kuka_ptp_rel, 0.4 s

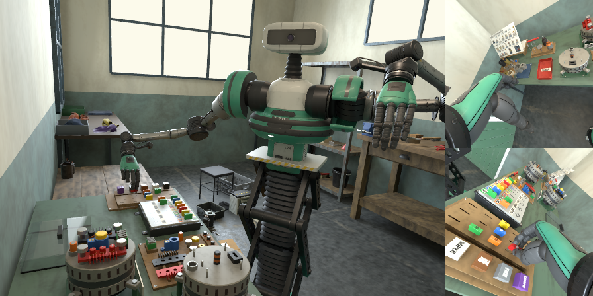R joints -23 46 42 67 91 -91 -102, 230 -588 65, 5 6 -100, 58 81 8, 2, tips 15 39 124, 24 56 125, 6 56 125, -9 40 62, -21 39 56. L joints 71 96 -42 130 88 -79 37, 379 330 439, 0 0 -100, -100 0 0, 96, tips 15 12 123, 21 -106 124, 4 -106 125, -13 -107 122, -28 -104 102. Torso joints 349. Base. Camera 1162 345 554, -86 -46 -22, -49 87 6

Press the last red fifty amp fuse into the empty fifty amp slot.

R: PTP_REL {A1 -6.04, A2 -5.70, A3 4.34, A4 19.15, A5 -0.77, A6 0.26, A7 12.02}
R: GRIP(0.0)
R: SET_index({index_x -0.4, index_y -1.1, index_z -1.0})
R: SET_ring({ring_x -0.4, ring_y -0.1, ring_z -2.5})
R: SET_little({little_x 0.3, little_y 1.5, little_z -2.1})
L: PTP_REL {A1 -0.02, A2 -0.04, A3 -0.02, A4 -0.06, A5 -0.02, A6 0.01, A7 -0.03}
